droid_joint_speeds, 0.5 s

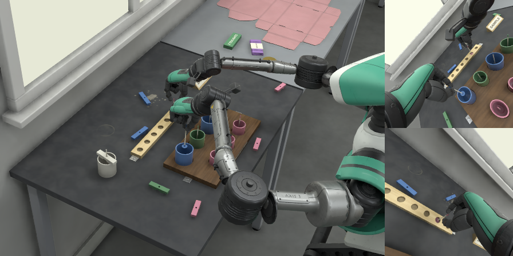R joints 94 22 -73 62 49 -65 43, 753 -114 75, 8 1 -100, 100 -1 8, 6, tips 15 32 125, 15 62 126, 7 44 74, -10 40 66, -22 39 60. L joints 116 42 -92 101 72 -62 44, 612 77 156, 7 -3 -100, -94 34 -8, 0, tips 15 -37 124, 17 -53 125, 7 -43 72, -10 -41 64, -21 -39 58. Torso joints 156. Base. Camera 88 1191 1191, 31 -70 -65, -89 -46 7

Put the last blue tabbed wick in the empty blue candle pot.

[0.00, 0.00, 0.00, 0.01, 0.00, 0.00, 0.00, 0.93, 0.000, 0.000, 0.000, 0.000, 0.000, 0.000, 0.000, 0.000, 0.000, 0.000, 0.000, 0.000, 0.000, 0.000, 0.000, -0.18, 0.02, -0.06, 0.04, -0.19, 0.14, 0.09, 1.00, 0.000, 0.000, 0.000, 0.000, 0.000, 0.000, 0.000, 0.000, 0.000, 0.000, 0.000, 0.000, 0.000, 0.000, 0.000, 0.000, 0.000, 0.000, 0.000]
